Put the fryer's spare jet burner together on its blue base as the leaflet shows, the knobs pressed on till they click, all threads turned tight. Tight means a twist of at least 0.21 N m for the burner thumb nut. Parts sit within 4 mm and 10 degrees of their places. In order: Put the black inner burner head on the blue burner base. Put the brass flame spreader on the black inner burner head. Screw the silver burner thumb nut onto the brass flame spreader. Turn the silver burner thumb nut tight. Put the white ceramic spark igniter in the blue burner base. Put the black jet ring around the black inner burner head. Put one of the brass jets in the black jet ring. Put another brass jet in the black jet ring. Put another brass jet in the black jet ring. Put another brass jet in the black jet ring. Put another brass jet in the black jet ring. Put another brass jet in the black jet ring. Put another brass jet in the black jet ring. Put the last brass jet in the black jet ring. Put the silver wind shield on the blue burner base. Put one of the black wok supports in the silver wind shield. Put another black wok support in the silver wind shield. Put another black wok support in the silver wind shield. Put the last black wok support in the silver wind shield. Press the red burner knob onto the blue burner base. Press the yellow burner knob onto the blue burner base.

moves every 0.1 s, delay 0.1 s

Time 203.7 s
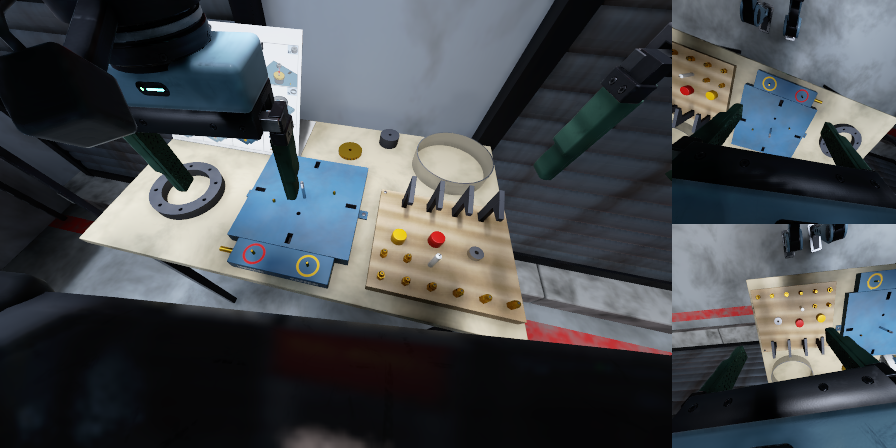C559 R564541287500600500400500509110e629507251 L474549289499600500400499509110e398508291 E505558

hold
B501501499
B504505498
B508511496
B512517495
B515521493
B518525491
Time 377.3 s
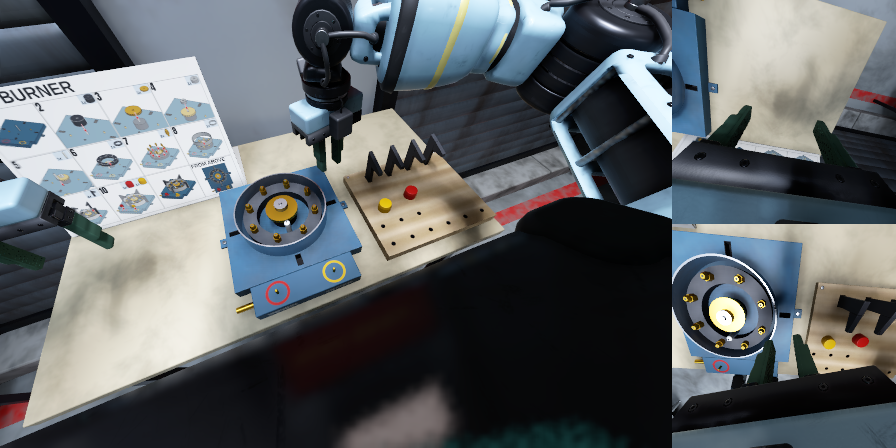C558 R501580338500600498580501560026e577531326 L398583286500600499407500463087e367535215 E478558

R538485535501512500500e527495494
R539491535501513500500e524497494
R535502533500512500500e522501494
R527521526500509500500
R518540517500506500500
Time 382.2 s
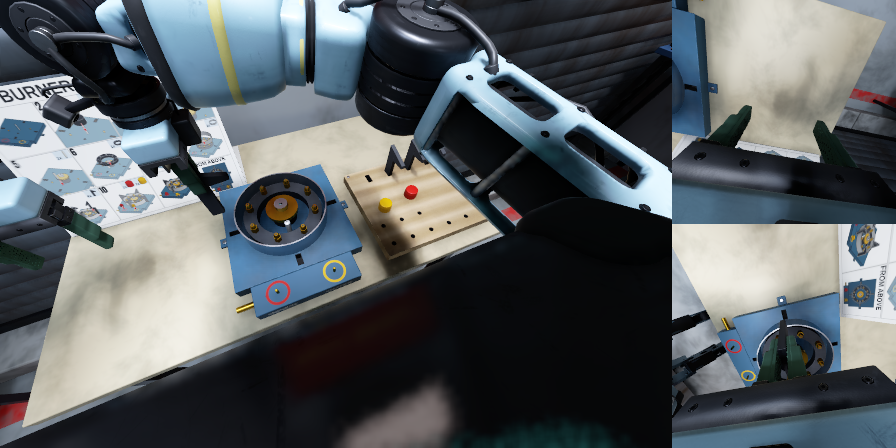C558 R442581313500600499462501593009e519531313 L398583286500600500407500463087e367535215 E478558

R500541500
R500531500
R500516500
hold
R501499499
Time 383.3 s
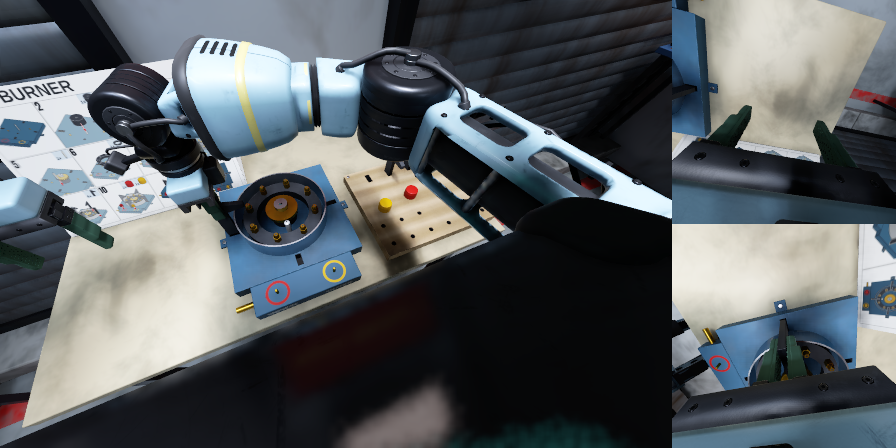C558 R442595313500600499463501593009e520539314 L398583286500600500407500463087e367535215 E478558

R500504500
R500505500
R500505500
R500505500
R500505500
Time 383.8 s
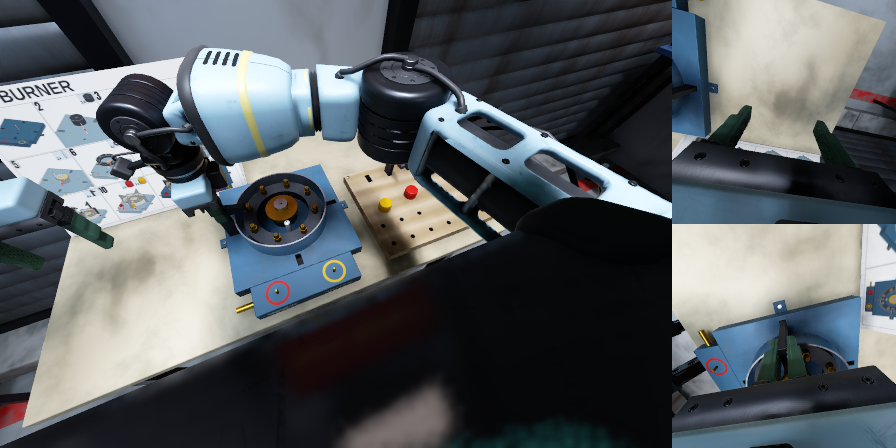C558 R442598313500600499463500593009e520540314 L398583286500600500407500463087e367535215 E478558

R500505500
R500505500
R500505501
R500505500
R500503500
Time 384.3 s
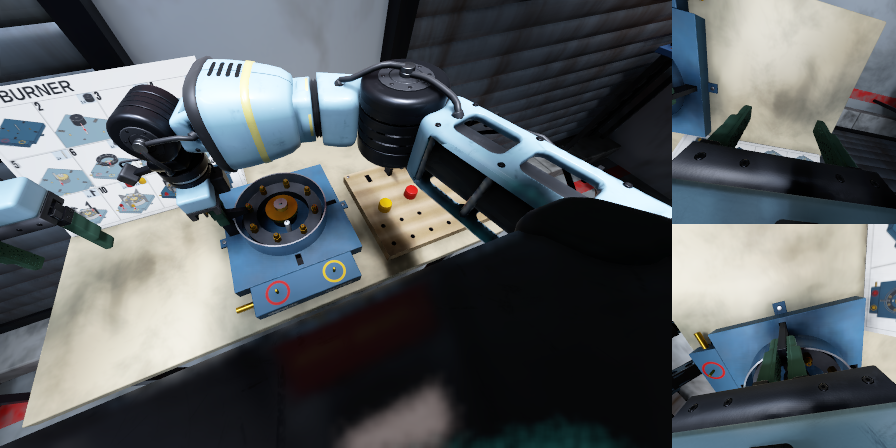C558 R442601313500600499463501593009e520542314 L398583286500600500407500463087e367535216 E478558

R500502500
hold
hold
R500500500
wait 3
R500500500500500500516
hold
hold
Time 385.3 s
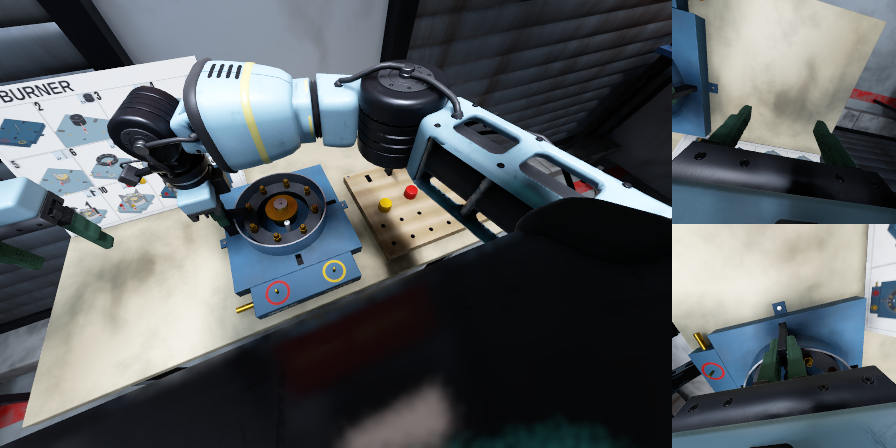C558 R442601313500600500463500593018e520542314 L398583286500600500407500463087e367535216 E478558

hold
R500497500
R500484500
R502470501500501500500
R508462504500508500500
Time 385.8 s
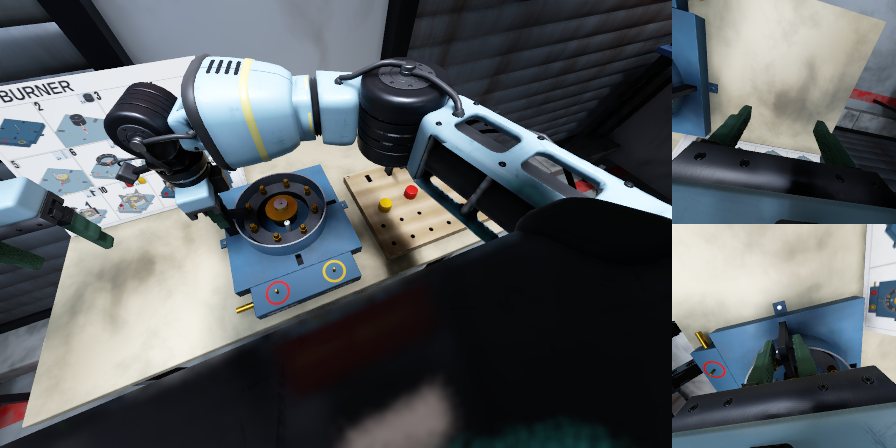C558 R442597313500600500463500593025e520538314 L398583286500600500407500463087e367535215 E478558

R516461508500515500500
R526468514500518500500
R534478518500518500500
R538487520500518500500
R540492521500518500500
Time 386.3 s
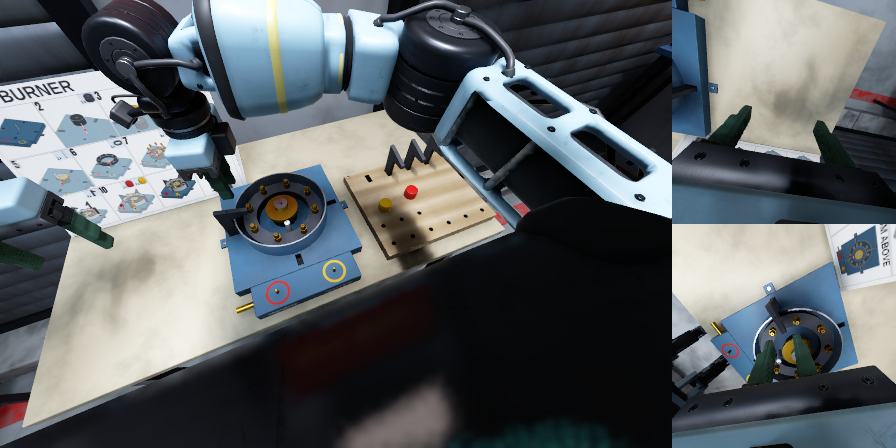C558 R455580320499600500490500600025e534531321 L398583286500600500407500463087e367535215 E478558

R541496521500518499500
R541496521500518499500
R541495521500518500500
R541495522500518500500
R541495522499518500500
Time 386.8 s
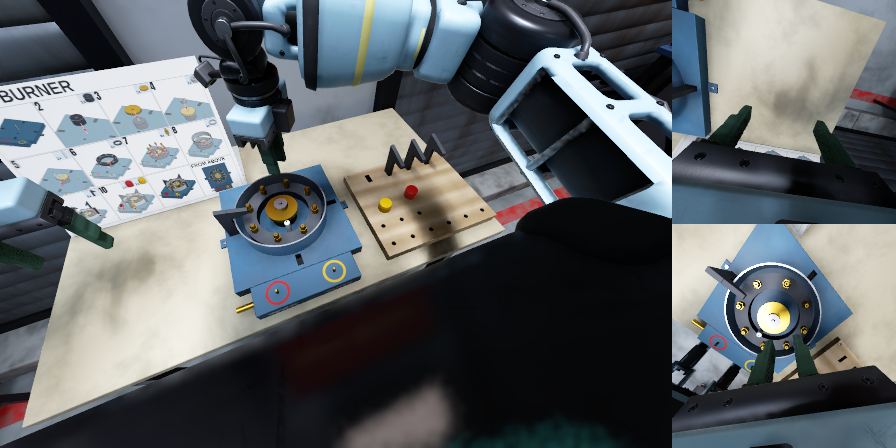C558 R477577331499600500524500597025e556530326 L398583286500600500407500463087e367535215 E478558

R541495521499518500500
R541495521500518499500
R541495521500518499500e536495497
R541496521500518500500
R541496521500518500500
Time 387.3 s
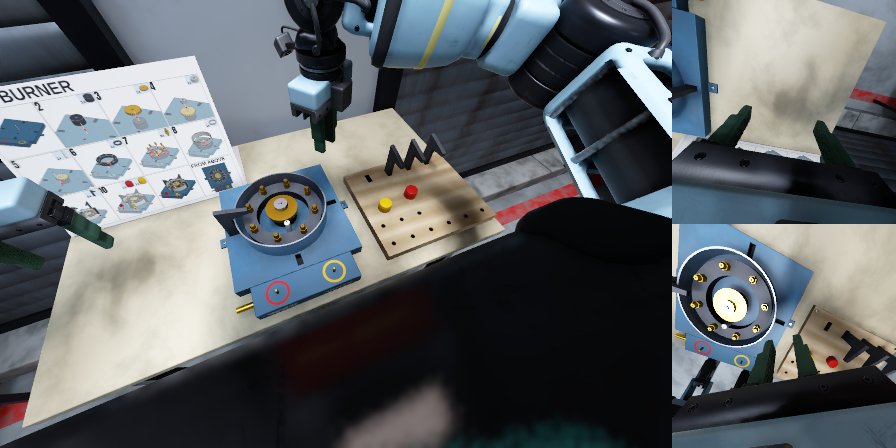C558 R499575343500600500556500583025e576529326 L398583286500600500407500463087e367535216 E478558

R541496521500518499500
R540495521500518499500
R540495521500518500500
R541497521500518500500
R540504521500518500500
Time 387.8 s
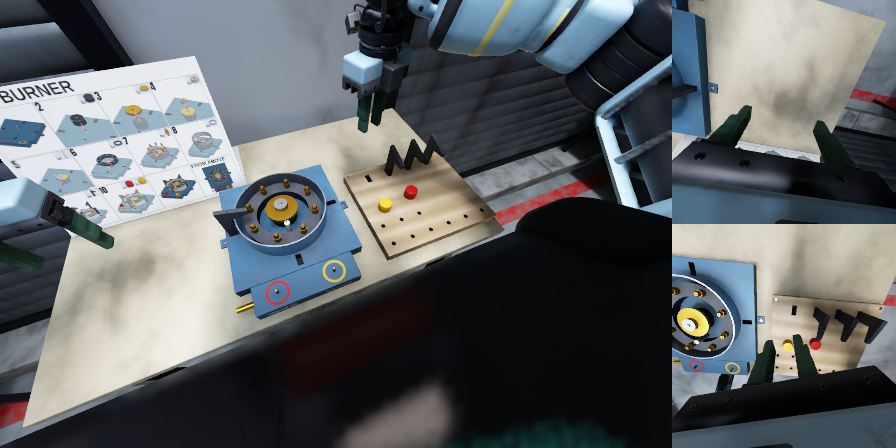C558 R521572355500600500580500559025e592530322 L398583286500600500407500463087e367535216 E478558

R536514519500517500500
R527528515500513499500
R517541509500508499500e510513497
R507548505500504500500
R502548501
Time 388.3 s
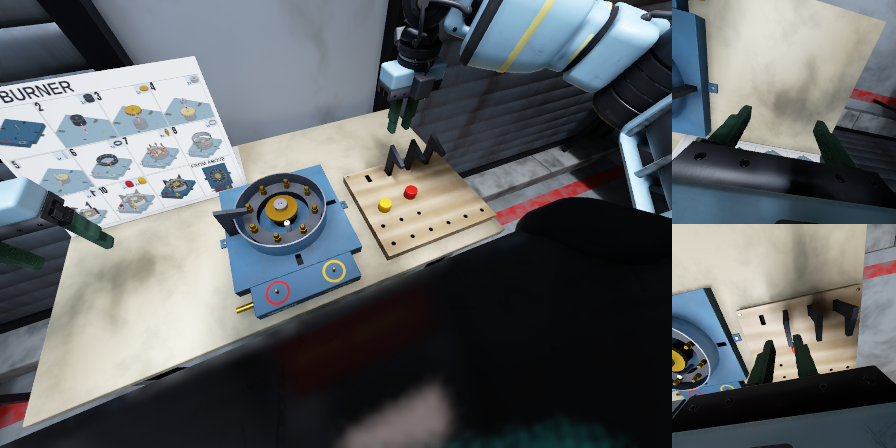C558 R536586363500600499592500539025e600536319 L398583286500600500407500463087e367535215 E478558

R500541500
R500530500
R500515500
hold
R500500500
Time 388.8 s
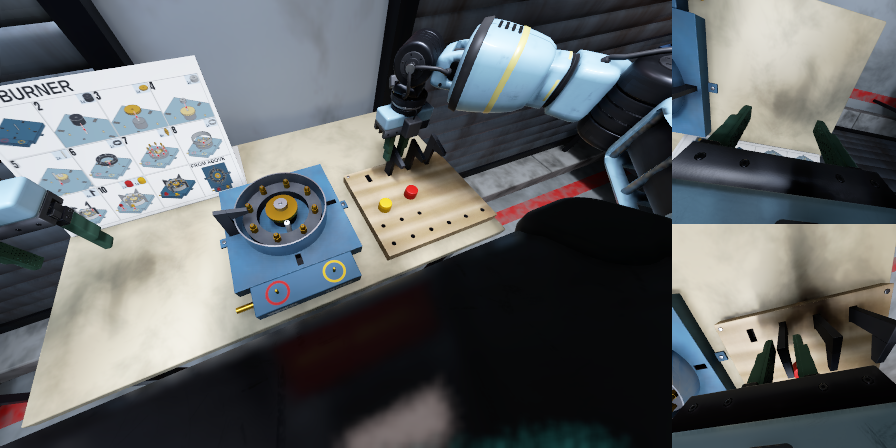C558 R536602363500600499592500538025e600542319 L398583286500600500407500463087e367535215 E478558

hold
R500500500500500500474
hold
hold
hold
R500496500
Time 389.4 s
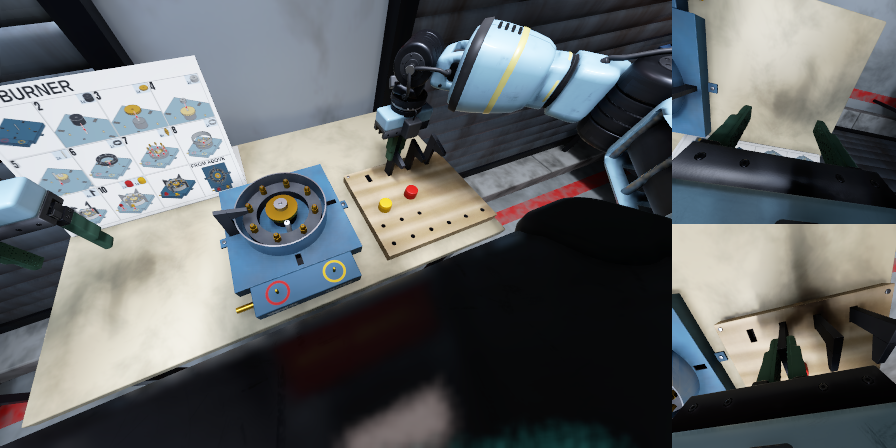C558 R536602363500600500592500538009e600542319 L398583286500600500407500463087e367535215 E478558

R499483500
R495469499
R481465497
R465470495e473485511
R455476494e466485512
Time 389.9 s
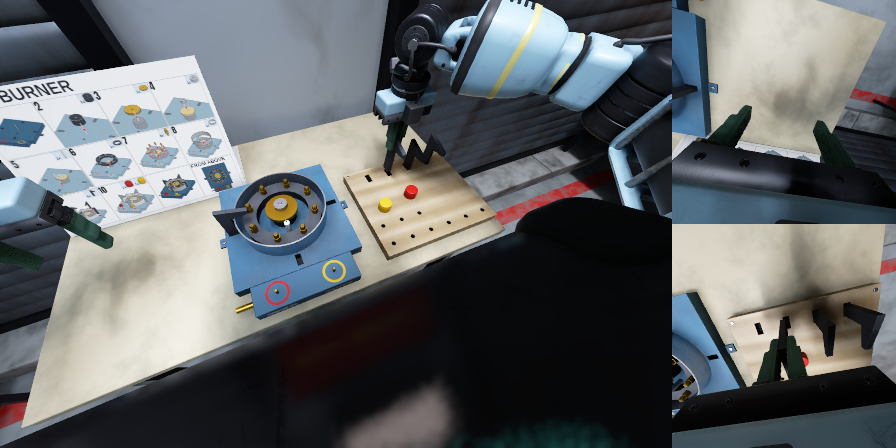C558 R531590362500600500592500538009e594536322 L398583286500600500407500463087e367535216 E478558

R452481493
R452483493
R451482493
R451482493
R451482493
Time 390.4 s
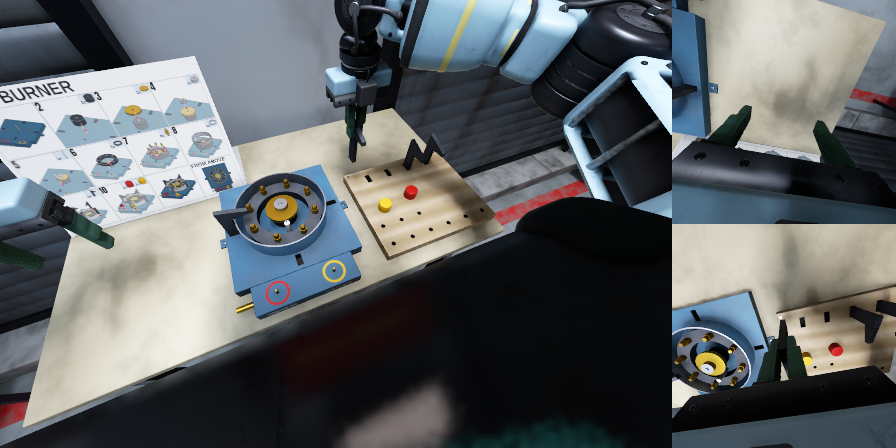C558 R504580358500600499592500538009e572531326 L398583286500600500407500463087e367535216 E478558

R451482493
R451482493
R452483493
R451484493
R450487493
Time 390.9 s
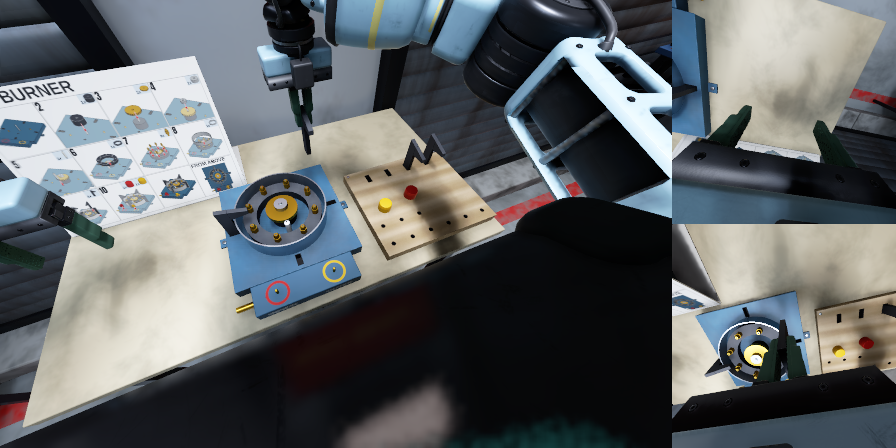C558 R478571354500600499592500538009e546526324 L398583286500600500407500463087e367535216 E478558

R453496493
R463516495
R475535498
R488547500
R497548500
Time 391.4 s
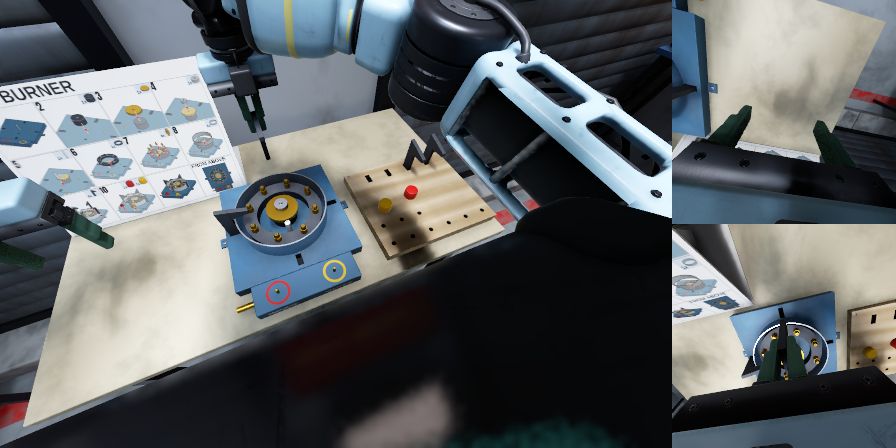C558 R458579351500600500592500538009e528532318 L398583286500600500407500463087e367535216 E478558

R501541500
R500529500
R500515500
hold
hold
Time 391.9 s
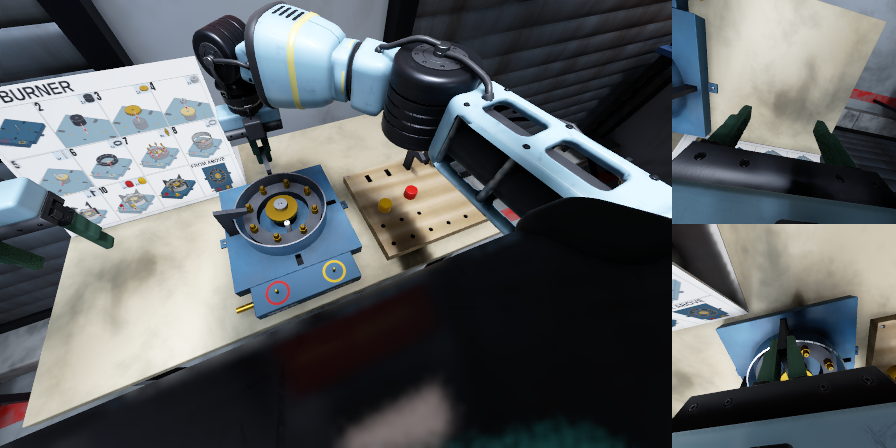C558 R458595351500600500592500538009e528539319 L398583286500600500407500463087e367535215 E478558

hold
hold
R501500499
R501502499501500500500
R501504499
R500505500
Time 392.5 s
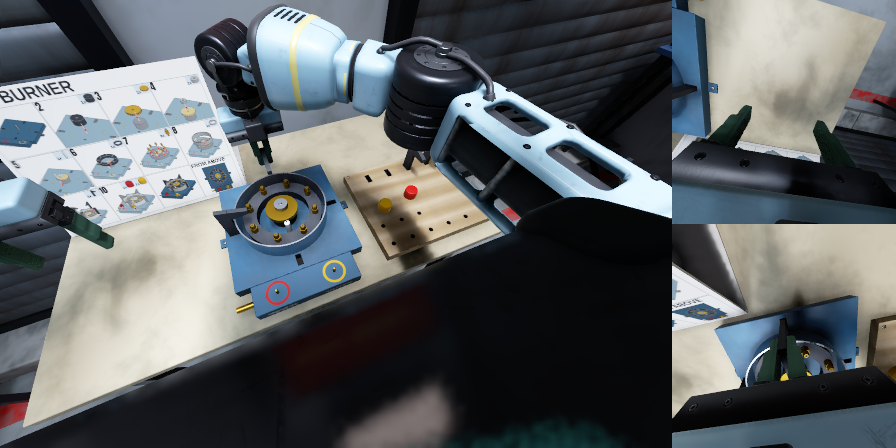C558 R458596351500600501592500538009e529540319 L398583286500600500407500463087e367535216 E478558

R500505500
R500505500
R500505500
R500505500
R500505500
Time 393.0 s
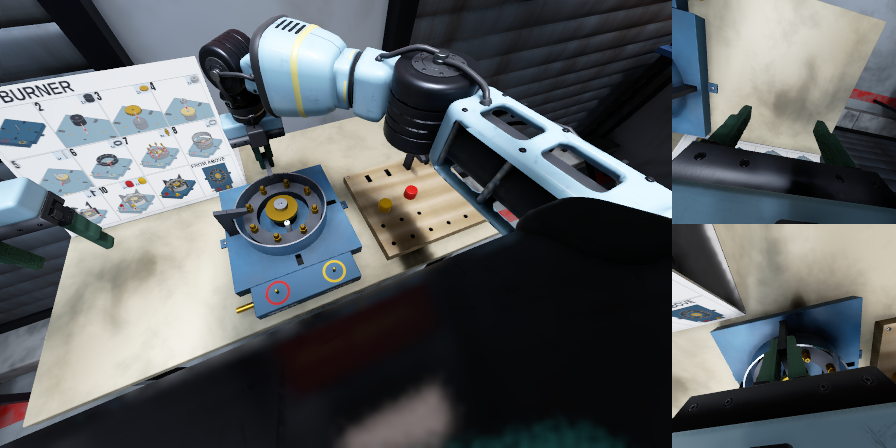C558 R458600351500600501592500538009e529541319 L398583286500600500407500463087e367535215 E478558

R500505500
R500505500
hold
hold
R500502500500500500516
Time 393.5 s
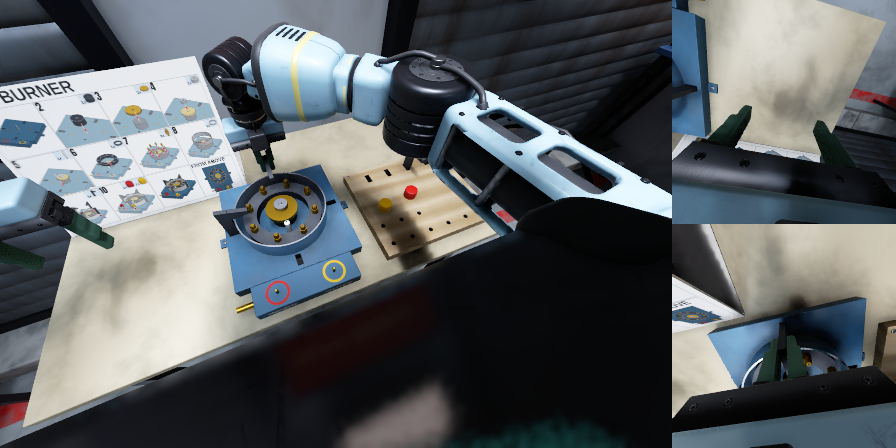C558 R458601351500600501592500538009e529542319 L398583286500600500407500463087e367535216 E478558

hold
hold
hold
hold
R500488500
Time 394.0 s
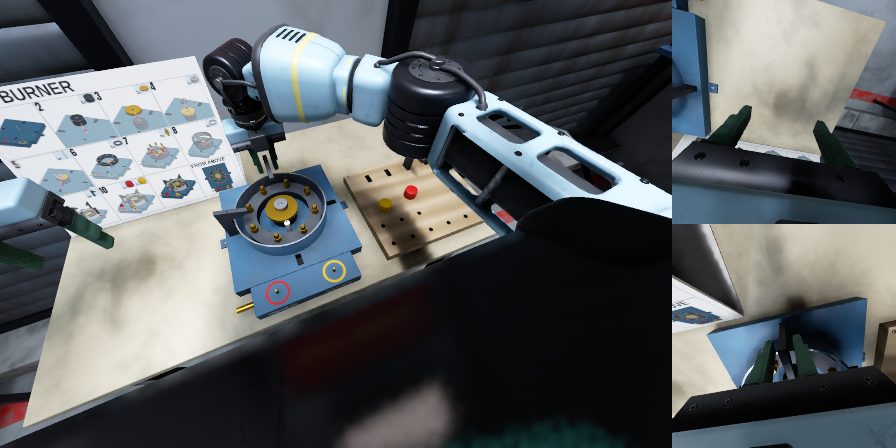C558 R458602351500600501592500538025e529542319 L398583286500600500407500463087e367535216 E478558

R501471500
R506458500
R513453502
R527458505
R540468507
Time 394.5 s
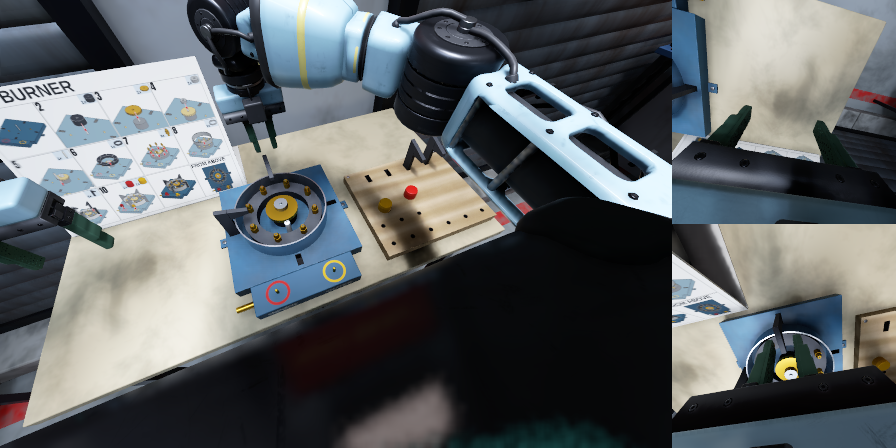C558 R464581352500600501592500538025e536532322 L398583286500600500407500463087e367535216 E478558

R549480509e549488512
R552487509e549491510
R553492509
R554495509
R554495510
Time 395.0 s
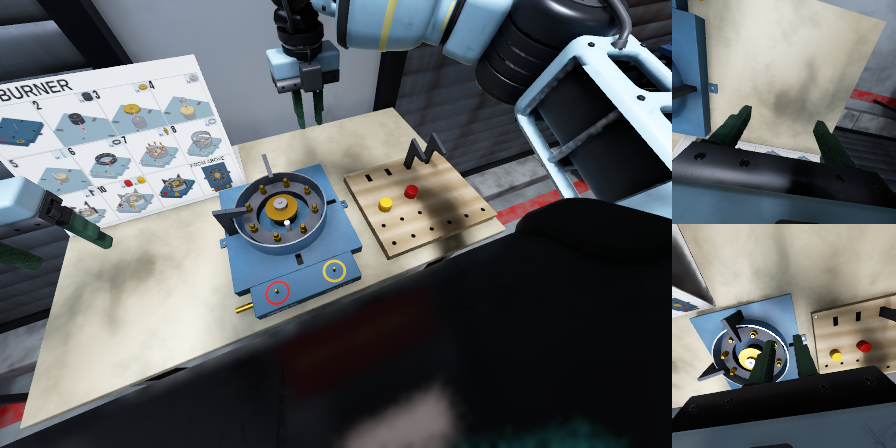C558 R492573357500600501592500538025e563528326 L398582286500600500407500463087e367535215 E478558

R554497510
R554497509499500499500
R554497509
R554498509
R554499510e540501488
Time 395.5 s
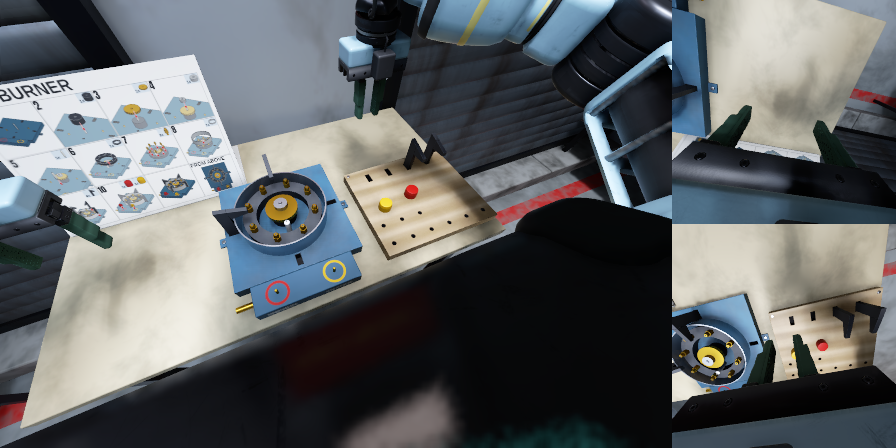C558 R522572363500600500592500538025e587529323 L398582286500600500407500463087e367535215 E478558

R553503510e537502487
R552509509e535504486
R546521508499500500500
R538532507
R524544504
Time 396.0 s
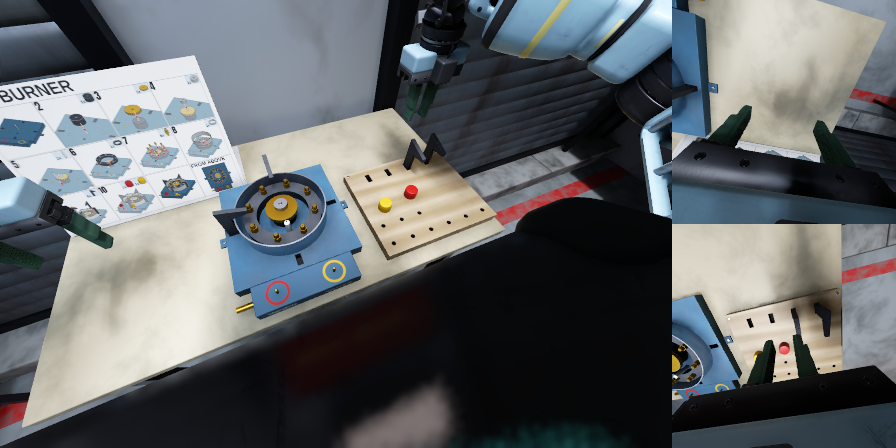C558 R548581368500600499592500538025e605533316 L398583286500600500407500463087e367535216 E478558

R509550502
R501547501
R499537500
R500522500
R500509500
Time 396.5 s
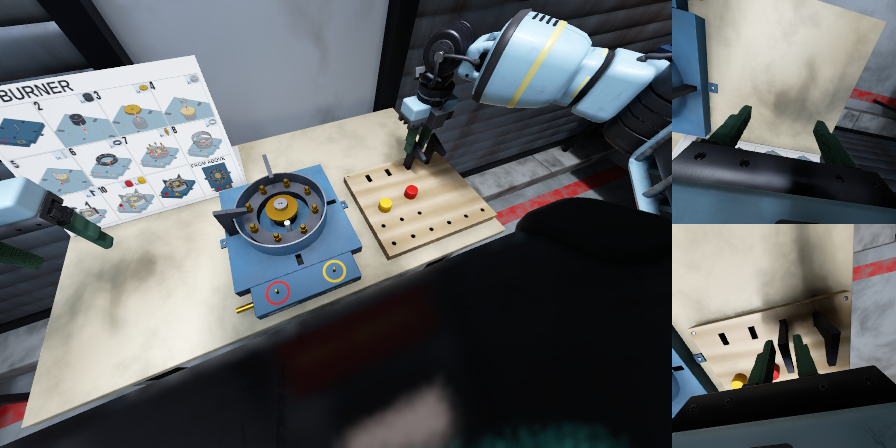C558 R550602368500600499592500538025e607542316 L398583286500600500407500463087e367535215 E478558

hold
hold
R500499500500501500474
hold
hold
hold
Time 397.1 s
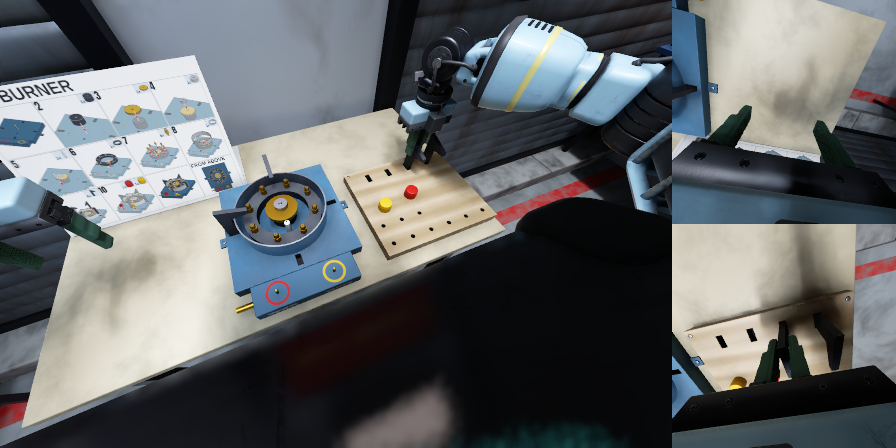C558 R550602368500600499593500538010e607542316 L398583286500600500407500463087e367535215 E478558

hold
R499489500500499500500
R498474499500497500500
R490466490500484500500
R478467478500467501500e499486500
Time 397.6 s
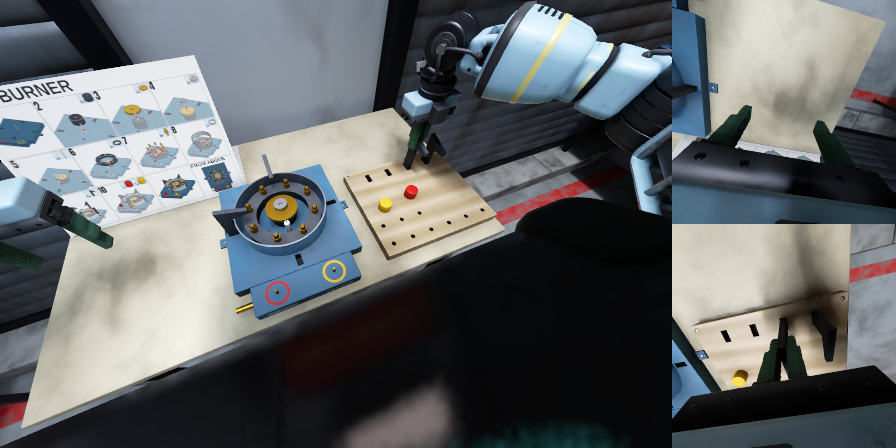C558 R548593366500600499588500547009e607539315 L398583286500600500407500463087e367535215 E478558

R470474470500457500500e494488503
R466480466500455500500e492491504
R465484465500454500500e488493506
R465483465500454501500e486494507
R464484465500455501500e483492508
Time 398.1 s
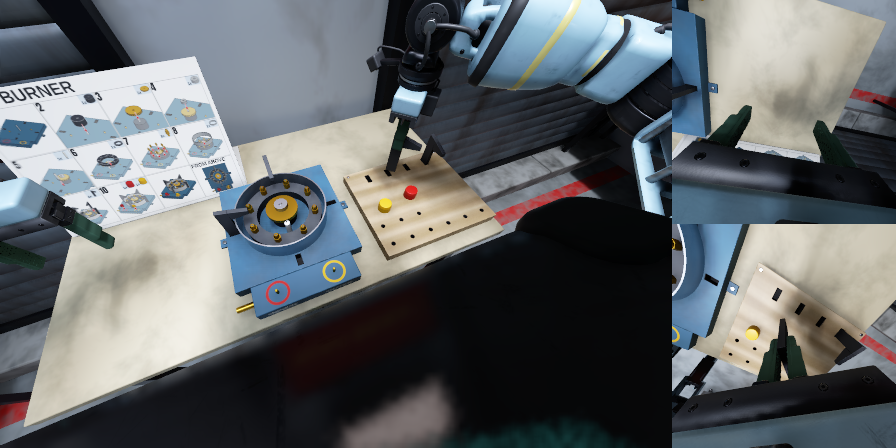C558 R530583349500600500524500597009e602534318 L398583286500600500407500463087e367535216 E478558

R465484465500455500500
R465483466500455500500
R465484465499455500500
R465484465500455500500
R465484466500455500500
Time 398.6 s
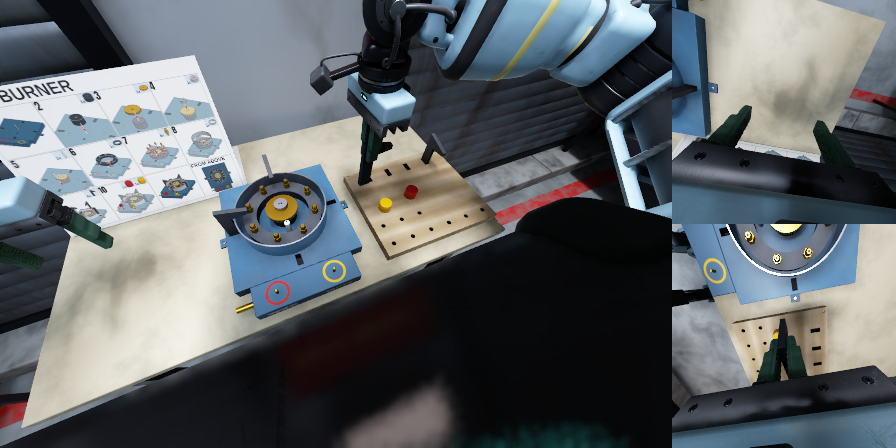C558 R512574329499600500443500582009e588530323 L398583286500600500407500463087e367535215 E478558

R465484466500455500500e465489508
R465484465500454500500e463488506
R465485465500454500500e460491504
R464487465500455500500e458494503
R464495465500455500500e456498501
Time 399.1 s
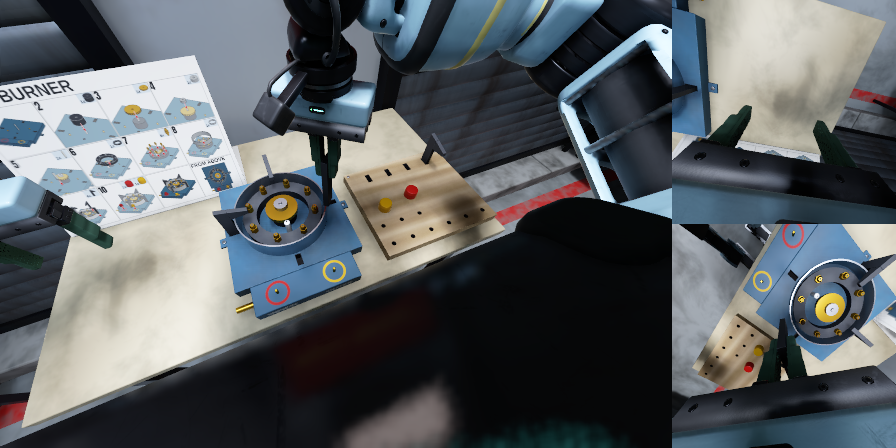C558 R492566310500600500401500510009e567525326 L398583286500600500407500463087e367535216 E478558

R465503465500455500500e457502499
R472519473500467500500e465511499
R482536483500484500500e480520501
R492547492499495500500e492525502
R497550498
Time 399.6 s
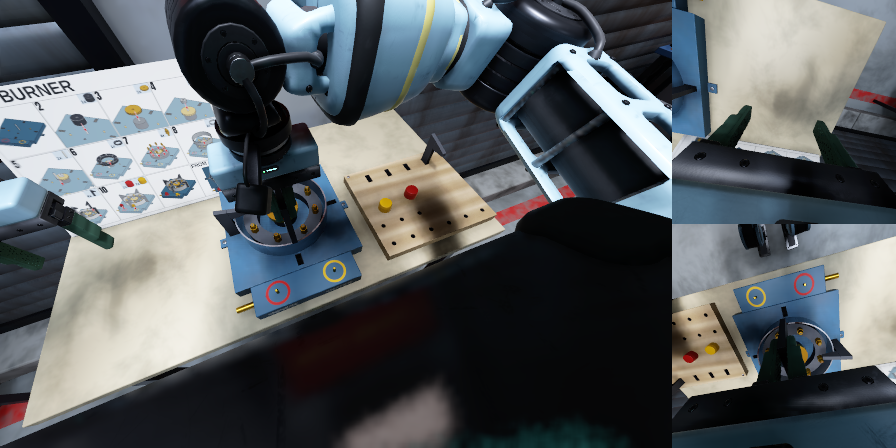C558 R480579297500600499408500462009e552533326 L398583286500600499407500463087e367535216 E478558

R499544500
R501535500
R501519500
R500507500
hold
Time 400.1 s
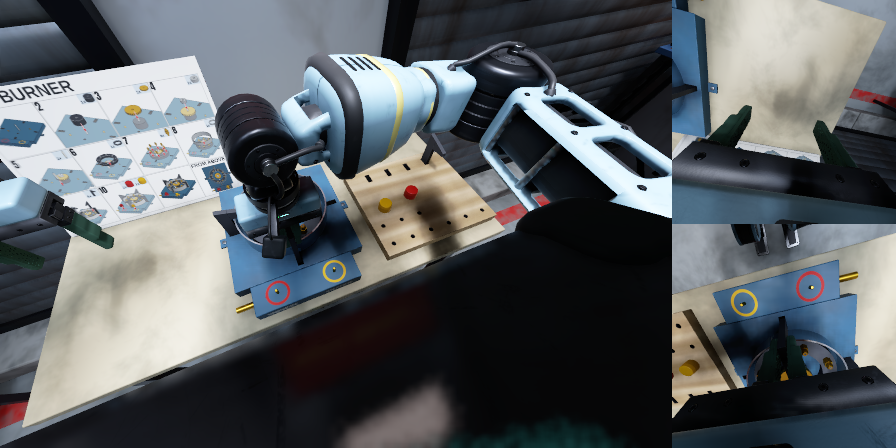C558 R480595297500600499408499462009e552542326 L398583286500600500407500463087e367535215 E478558

R500499500
hold
R501499500
R502500499
R501502499
R500504499
R500505500
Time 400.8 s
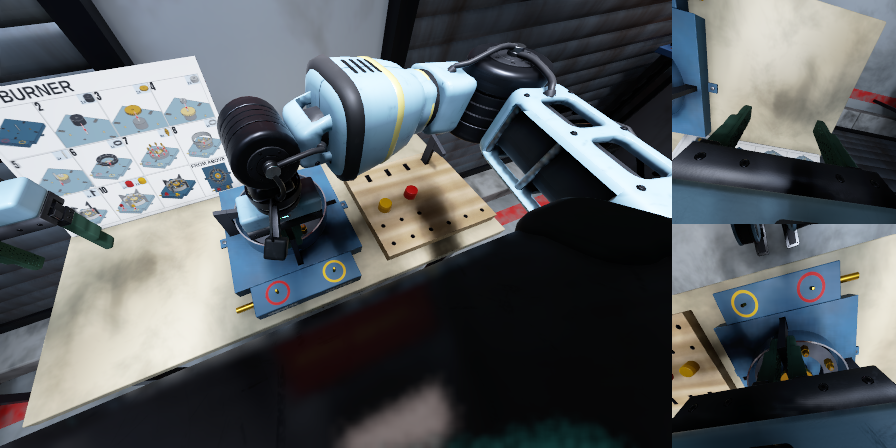C558 R480596297500600499408499462009e552542326 L398583286500600500407500463087e367535216 E478558

R500505500
R500505500
R500505500
R500505500
R500505500
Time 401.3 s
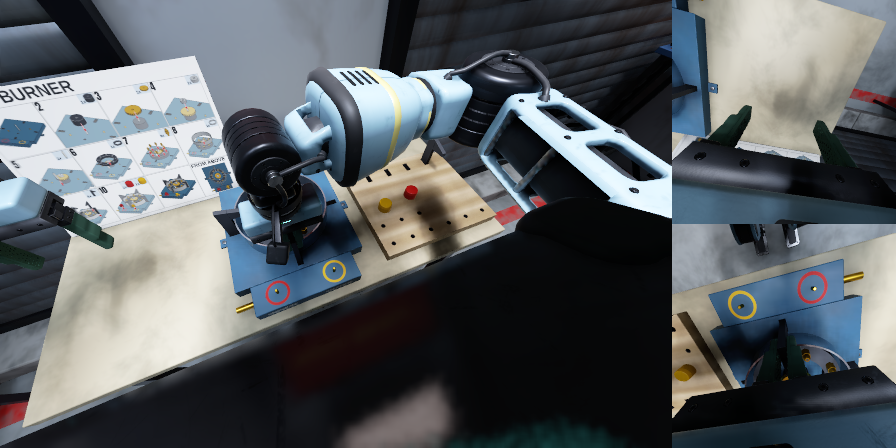C558 R480599297500600499408500462009e552544326 L398583286500600500407500463087e367535216 E478558

R500505500
R500505500
R500503500
hold
hold
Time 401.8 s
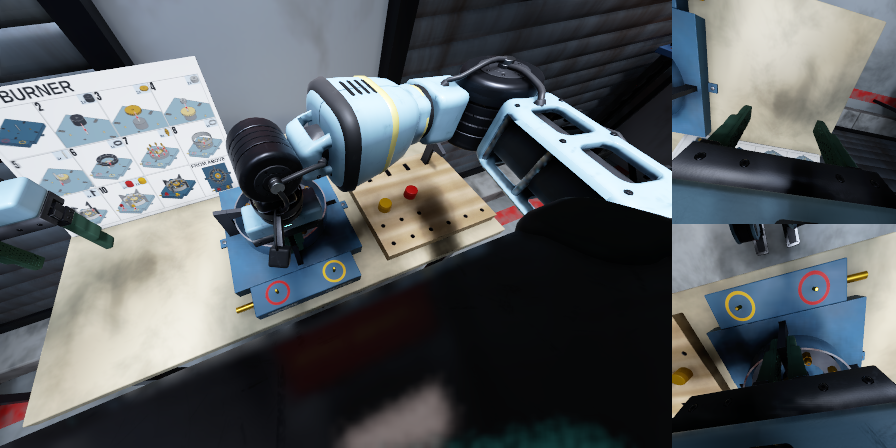C558 R480601297500600499408500462009e552545326 L398583286500600500407500463087e367535216 E478558

R500500500
hold
hold
hold
R500499500
hold
hold
hold
R500500500500500500516
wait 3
R500498500
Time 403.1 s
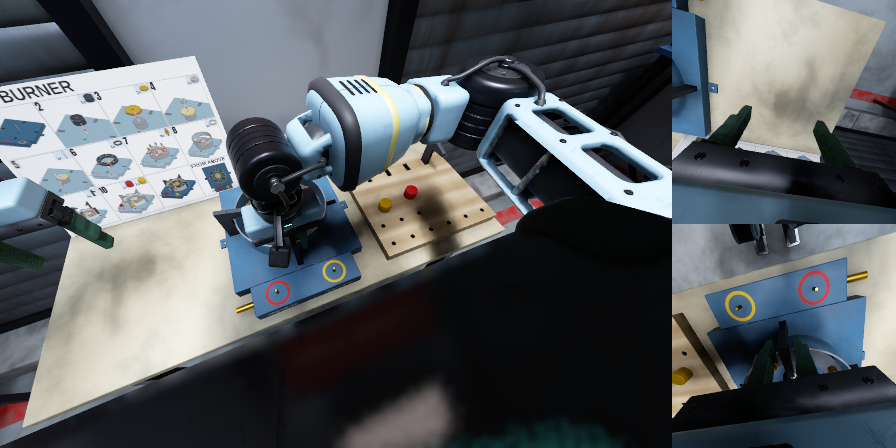C558 R480601297500600499408500462025e552545326 L398583286500600500407500463087e367535216 E478558

R500487500
R501473501500502501500
R508464507500513501500
R518463515500526500500
R528474525500535500500
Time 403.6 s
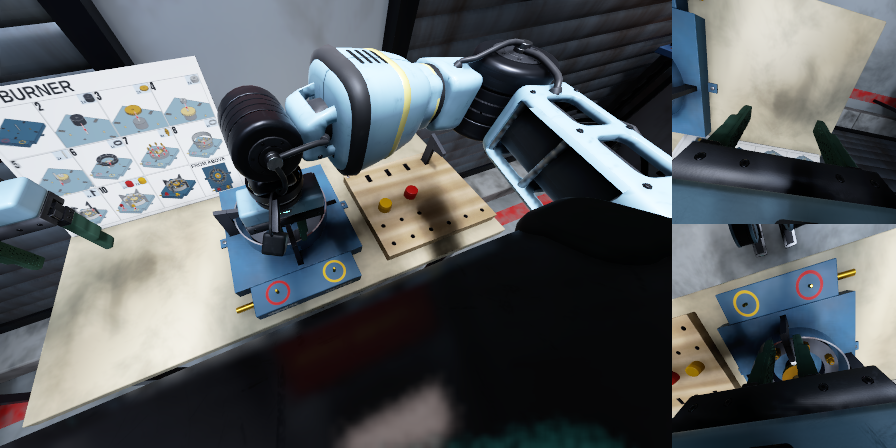C558 R483589299499600499403499475025e557538327 L398583286500600500407500463087e367535216 E478558

R536486532500539500500
R539492535500541500500
R540493535500541500500e547495495
R539493535500540500500e544495493
R539493535500540499500e540495491
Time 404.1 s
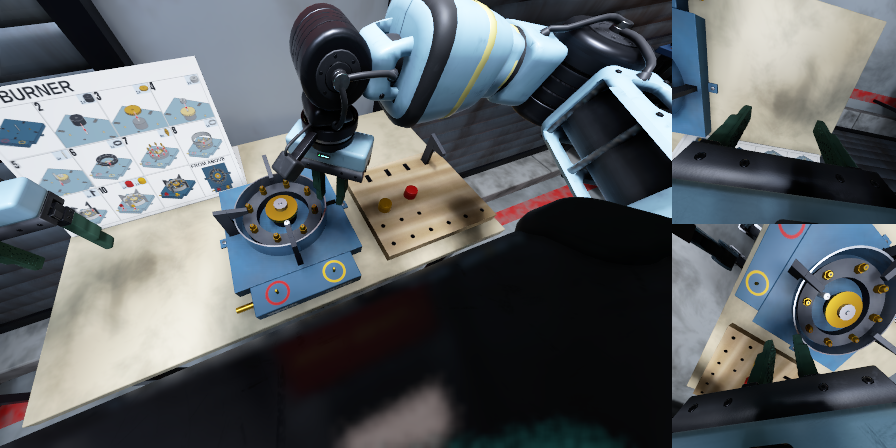C558 R502581317499600500412499547025e582535325 L398583286500600500407500463087e367535215 E478558

R539493535500541499500e538495489
R539493535500540500500
R539495535500540500500
R539493535500540500500
R539492535500540500500
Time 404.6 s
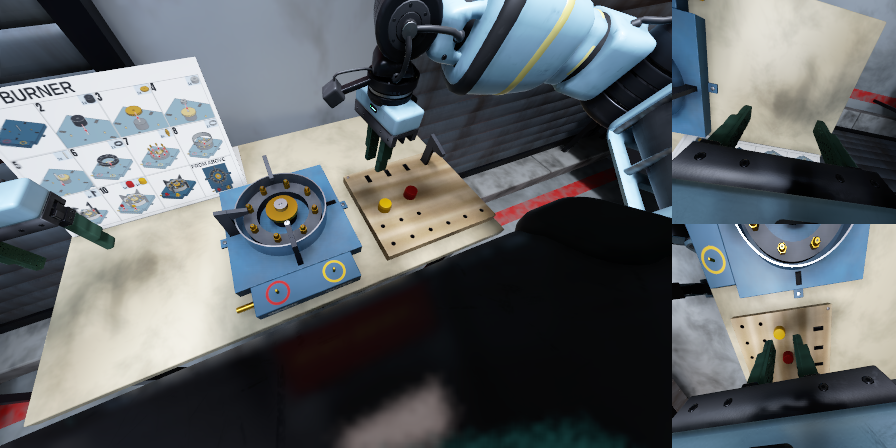C558 R523578336499600500469500595025e600534319 L398584286500600500407500463087e367535216 E478558

R539493535500540500500
R539493535500540499500
R539493535500540499500
R539493535500540500500e511496493
R539494535501540500500e508495495
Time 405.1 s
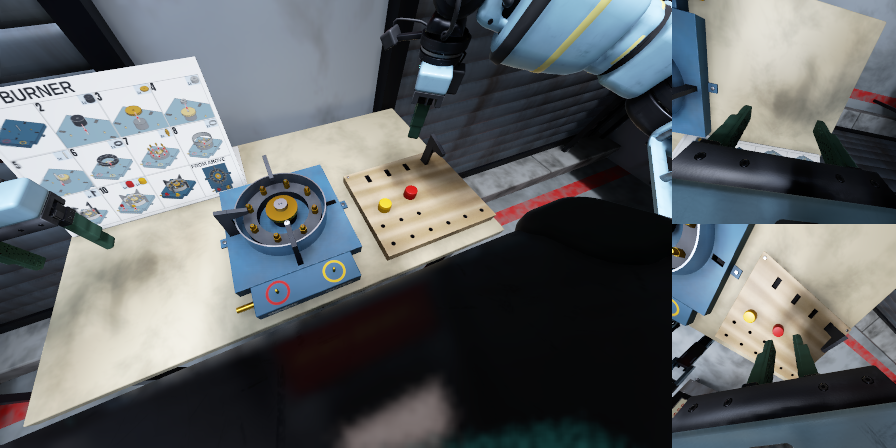C558 R544574356500600500543500590025e609534314 L398583286500600500407500463087e367535216 E478558

R538499535501540500500e506498496
R537506534500540500500
R529522527500532500500
R518540518500522500500
R509549509500511500500
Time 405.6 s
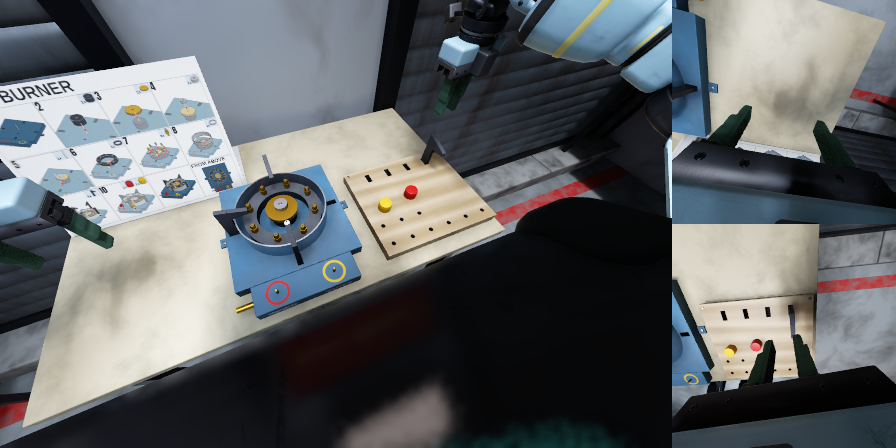C558 R563580373500600500590501543025e611536313 L398583286500600500407500463087e367535216 E478558

R502550503
R500543500501500499500
R500533500
R500518500
hold
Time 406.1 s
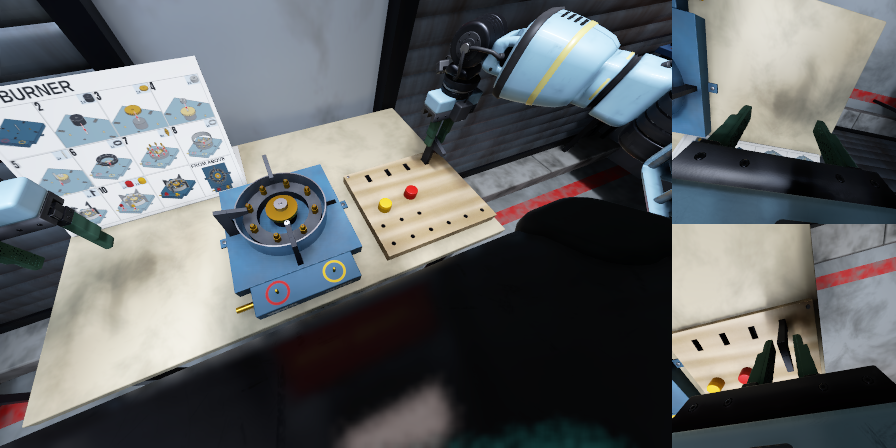C558 R565602374500600500593500538025e612543312 L398583286500600500407500463087e367535216 E478558

R499500500
hold
R500500500500500500474
hold
hold
